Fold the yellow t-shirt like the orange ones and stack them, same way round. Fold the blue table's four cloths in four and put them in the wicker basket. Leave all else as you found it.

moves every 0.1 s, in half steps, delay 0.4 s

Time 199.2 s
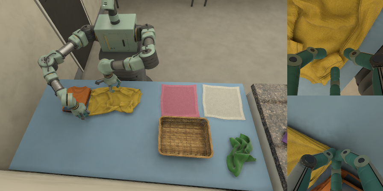C560 R375749357509600499401509491000t500495648i502504645m493507648e334674416 L427732402499600500419499559035t500525647i522487646m477487647e494653395

hold
hold
hold
hold
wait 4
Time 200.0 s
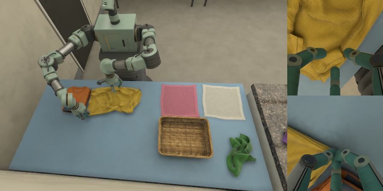C560 R375749357509600499401509491000t500495648i502504645m493507648e334674416 L429732402500600500418500558035t500525647i522487646m477487647e496653395

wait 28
Lt500499499m502501499
L506498500500494500500t500497499i498502499m504502498
L511498496500486500500t500493498i493505498m508505497
L517498494500478500500t500499499i498502499m503502499
L522498490500474500500t500495498i492504497m507504497
L526498488500470500500t500503501i503498501m496498501
L527498488500466500500m496498502
L529498487500462500500t500504502
L531500486500458500500
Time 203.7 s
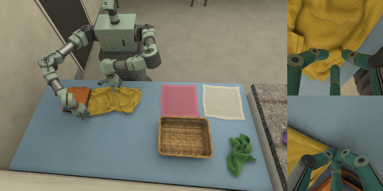C560 R375749357509600499401509491000t500495648i502504645m493507648e334674416 L430732401500600500415500553025t500521645i518490645m483490645e497653395

L533500485500456500500
L533502485500454500500
L532502484500452500500
L532504484499450498500
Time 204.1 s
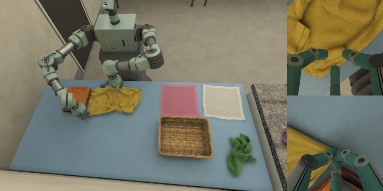C560 R375749357509600499401509491000t500495648i502504645m493507648e334674416 L434732399500600500407500537030t500523646i520489646m480489646e502654396

L533504481499450498500
L533504481500448500500
L533504481500448500500
L533504481500448500500
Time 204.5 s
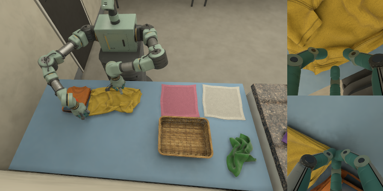C560 R375749357509600499401509491000t500495648i502504645m493507648e334674416 L439732396500600500401500513031t500524647i521488646m480488647e507655396

L532504482500448500500
L532506482500450500500
L530508482500450500500
L530510482500452500500
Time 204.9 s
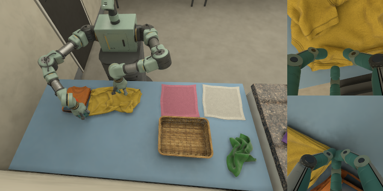C560 R375749357509600499401509491000t500495648i502504645m493507648e334674416 L444733393500600500401500484031t500524647i521488646m480488647e512657397

L526512484500452500500
L524514485500454500500
L523516487500458500500
L521516488500462500500
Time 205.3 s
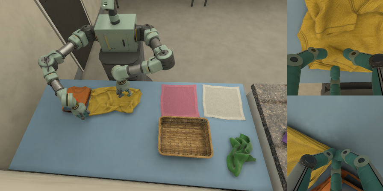C560 R375749357509600499401509491000t500495648i502504645m493507648e334674416 L448734390500600500408500461031t500524647i521488646m480488647e517659397

L519516489500464500500
L517514489500468500500
L514512491500472500500
L512510493500476500500
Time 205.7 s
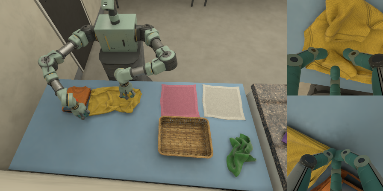C560 R375749356509600499401509491000t500495648i502504645m493507648e334674416 L453737387500600500423500436031t500524647i521488646m480488647e520662398

hold
hold
hold
L501498502
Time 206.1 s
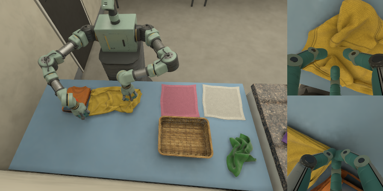C560 R375749357509600499401509491000t500495648i502504645m493507648e334674416 L455740385500600501436500423031t500524647i521488646m480488647e523664398

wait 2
L500506500
L502512499
L501522497
L501526497
L502532499
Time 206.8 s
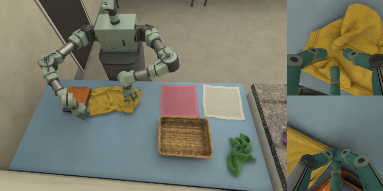C560 R375749357509600499401509491000t500495648i502504645m493507648e334674416 L456741384500600501442500419031t500524647i521488646m480488647e523665398

L502534499
L501536502
L501534502
L501530502
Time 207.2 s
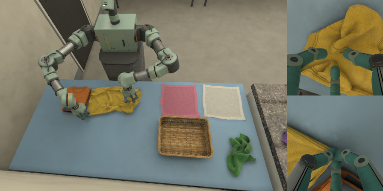C560 R375749357509600499401509491000t500495648i502504645m493507648e334674416 L456744383500600501442500419031t500524647i521488646m480488647e523667398

R501496502 L501522502
L501514502
hold
hold
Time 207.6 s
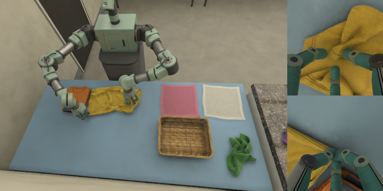C560 R375749356509600499401509491000t500495648i502504645m493507648e334674416 L456750383500600501442501419031t500524647i521488646m480488647e523671397

L501498502
hold
hold
Lt500495500i497502501m504502500
